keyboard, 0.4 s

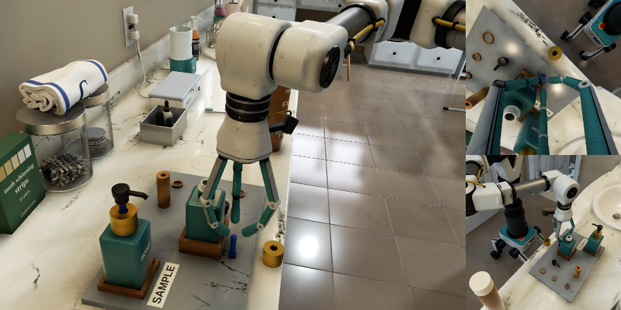R 33 412 454, 0 100 0, 3 0 -100, 23, tips 0 -18 200, 16 9 199, -15 9 200. Base. Camera 497, 4 52 85, 100 -7 0

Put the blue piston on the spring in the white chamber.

> a1 f15 x1
